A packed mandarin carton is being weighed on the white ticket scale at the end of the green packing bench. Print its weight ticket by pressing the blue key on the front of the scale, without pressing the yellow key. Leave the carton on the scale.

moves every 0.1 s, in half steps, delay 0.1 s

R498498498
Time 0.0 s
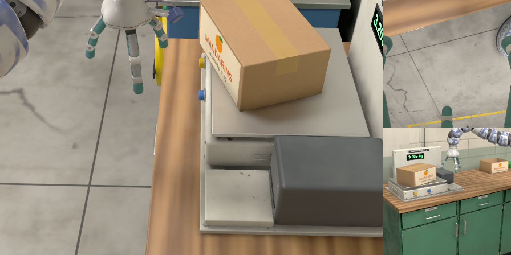C544 R473664461500600500427500431142t500418647i571541647m429541647e442601403

Rt500508503i497498502m503498502
R500498496t500537510i482492507m517490507
R500498496t500569507i462482510m536479510
Rt500592489i451476507m547472507
Rt500579476i456478502m543475502
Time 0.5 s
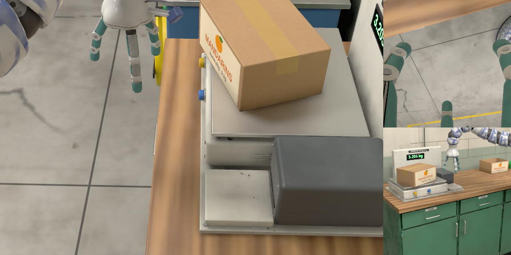C544 R473664461500600500427500431082t500467657i548531655m450528655e442601404

Rt500547478i472486499m527484499
Rt500518488i494497500m505497500
Rt500505496i498498499m502499499
Rt500493505i495495492m505497492
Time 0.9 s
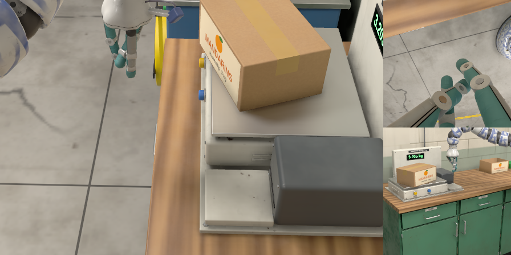C544 R473664461500600500427500431032t500529634i517515656m481510656e442601404

Rt500481511i495493473m507496473
Rt500474513i499496459m503499459
Rt500479508i506501462m496503462
Rt500485507i504504477m495505475
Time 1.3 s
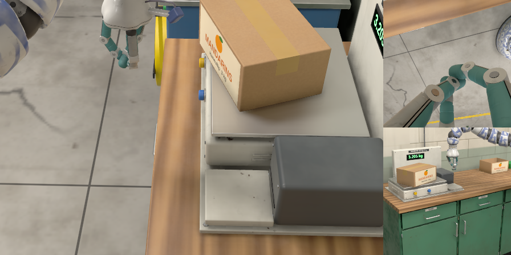C544 R473664461500600500427500431015t500517640i514505628m486505628e442601404

Rt500492503m498503489
Rt500495501i503502497m497502497
Rt500496501i502501497m499501499
R498504506506504500500m499501499e506510500
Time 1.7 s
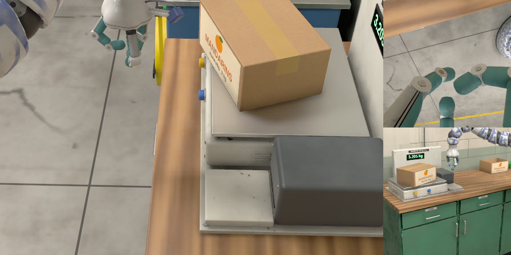C544 R473664461500600500427500431010t500502646i516509610m484509609e442601404

R497516522514512501500e515526491
R495534542526524506500e519540477
R494552562539536514500e522556469
R497568574551548521500
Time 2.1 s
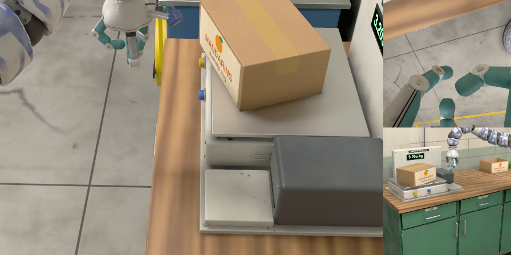C544 R473667466499600509422504438010t500500647i517510609m483510608e444606401

R497576580560560528500
R503578580564570536500
R507578576567576542500
R516574569569580548500
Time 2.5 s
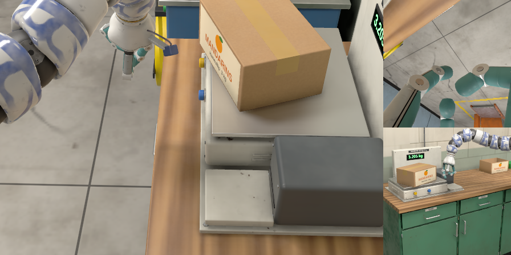C544 R472678479492593536407506463010t500500647i517510609m483510608e446616394

R522568559569584550500
R531560548569586550500
R535554542567586552500
R540550532567586552500
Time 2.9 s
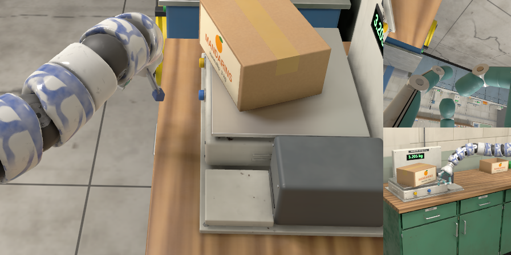C544 R475691492496567574403480512010t500500647i517510609m483510608e445640381

R542546523565586552500
R543544513563590550500
R542544503561590550500
R540542498559594550500
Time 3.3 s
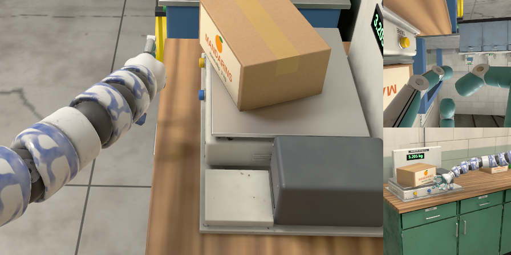C544 R483697498520539590428444540010t500500647i517510609m483510608e434658377

R538540494555594553500
R533536490549596553500
R531536486545598555500
R525534482537598554500
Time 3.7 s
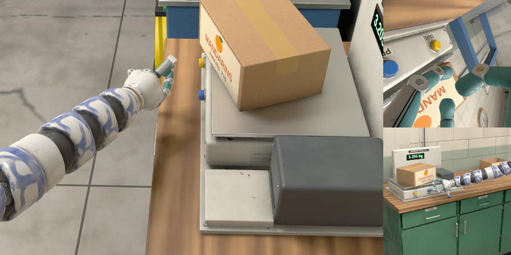C544 R491703497555524580473415544010t500500647i517510609m483510608e419669386

R521530483531596554500
R515524485523590553500
R511518483517584551500
R509510483511576547500
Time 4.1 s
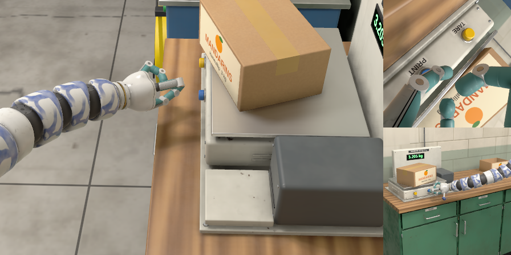C544 R495708494579531553516407532010t500500647i517510609m483510608e410667400

R505506482507564542500
R501496486504550534500
R501496488501532522500
hold
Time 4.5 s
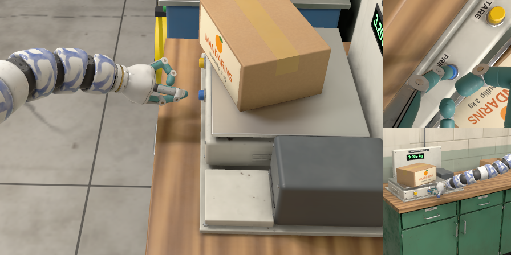C544 R497710491584550522548413513010t500500647i517510609m483510608e408654419

R502496494498508504500
hold
R500498496
hold
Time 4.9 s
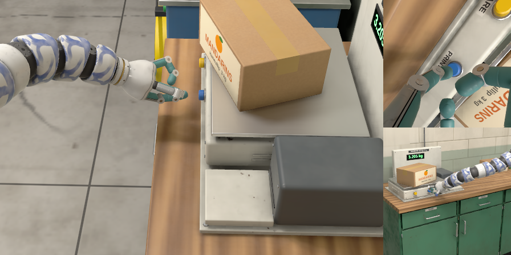C544 R497710490583553518552415511010t500500647i517510609m483510608e408652421

R502498498
R506498498
R510498499
R512498499
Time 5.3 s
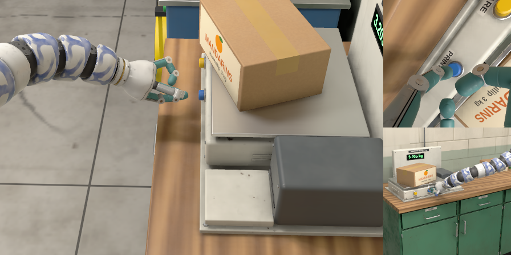C544 R497710490583553518552415511010t500500647i517510609m483510608e408652422

R514498499
R514496499
R514496497
R514496497
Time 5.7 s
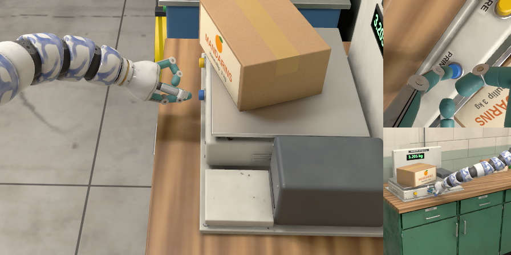C544 R500711491583553518552415511010t500500647i517510609m483510608e410650423

R512498495
R512498495
R512498495
R512496495
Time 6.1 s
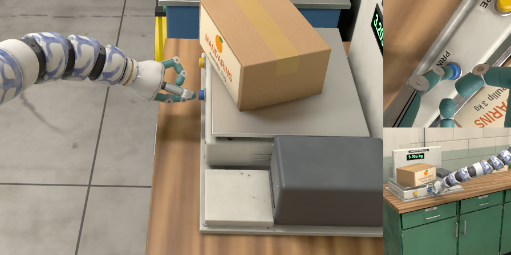C544 R502711490583553518552415511010t500500647i517510609m483510608e412649424

R512496497
R512496497
R514496497
R514498495
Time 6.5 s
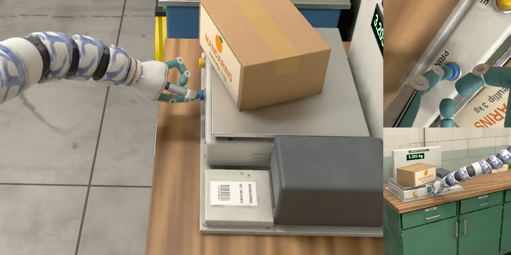C544 R504711490583553518552415511010t500500647i517510609m483510608e413648425

R516498495
R500496496
hold
hold
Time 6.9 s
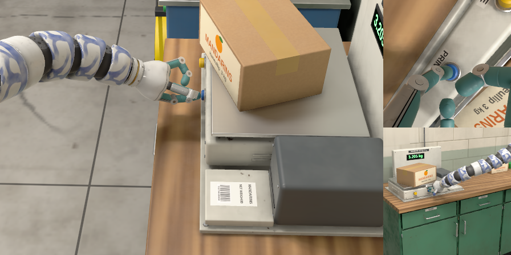C544 R504710490583553518552415511010t500500647i517510609m483510608e413647425

R500496496
hold
R502498496t500500499
R500498496
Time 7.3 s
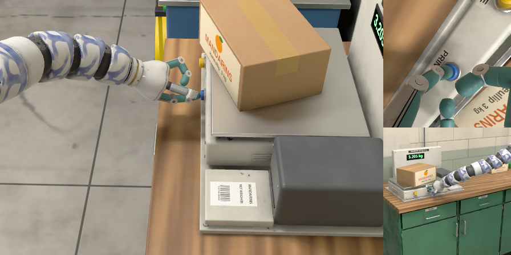C544 R504711490583553518552415511010t500500647i517510609m483510608e413648425

R486498497
R468496498t500501500
R444492499
R424488501
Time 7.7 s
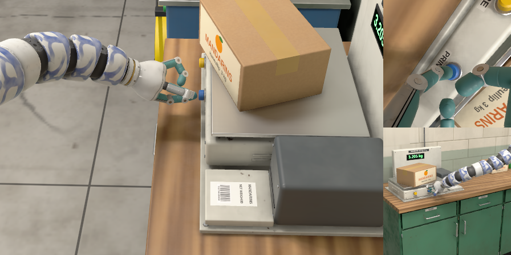C544 R500710491583553518552415511010t500500646i517510609m483510608e410650423

R410480502
R408470504
R416466501
R428462502
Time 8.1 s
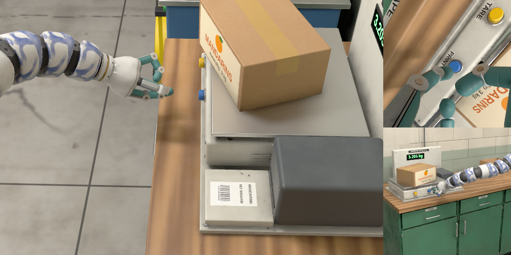C544 R485707491583553518552415511010t500501646i517510609m483510608e400655418

R444466501
R460474498t500499500
R476480499
hold
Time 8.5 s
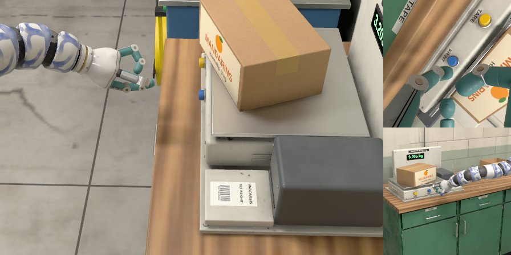C544 R477702492583553518552415511010t500500646i517510609m483510608e394656417

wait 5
R500496496
hold
R500496496
hold
hold
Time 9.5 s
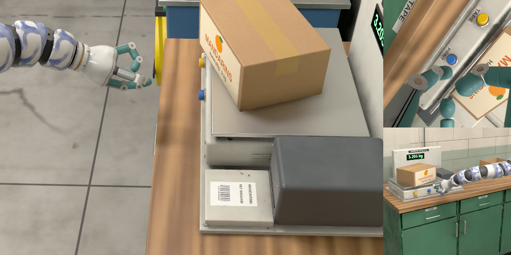C544 R477701492583553518552415511010t500500646i517510609m483510608e394656417

Rt500497502i500500503m500500503
Rt500479507i507504519m493504519
Rt500450508i526515536m474515536
Rt500431501i546527534m453527534
R500496496t500439494i544525520m456525520
Rt500463491
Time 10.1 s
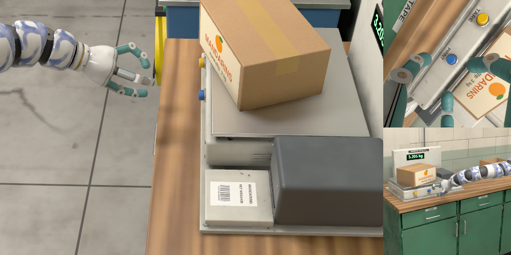C544 R477701492583553518552415511098t500443654i549528647m451529647e394656417

Ri514508498m486508498
Rt500496498
hold
hold
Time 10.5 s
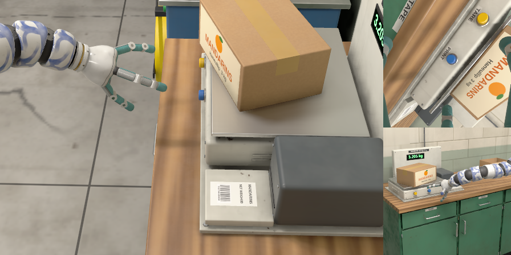C544 R477701492583553518552415511142t500418647i570540647m430540647e394656417

hold
hold
hold
hold
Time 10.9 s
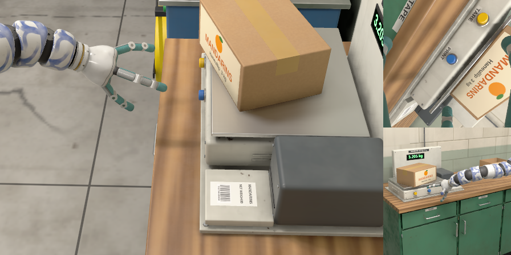C544 R477701492583553518552415511142t500418647i570541647m430541646e394656417

hold
hold
hold
hold
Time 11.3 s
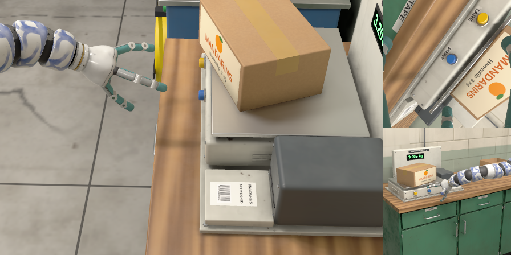C544 R477701492583553518552415511142t500418647i570541647m430541646e394656417

done
